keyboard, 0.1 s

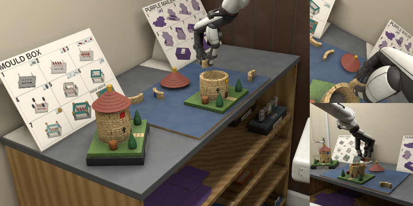R 154 565 1530, -1 100 0, -59 -1 80, 10, tips 21 49 176, 34 79 179, 9 82 178, -15 61 79, -31 60 72. Base. Camera 708, -3 43 90, 100 6 0

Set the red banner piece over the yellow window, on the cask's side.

> d1 r2 s8 e3 x10
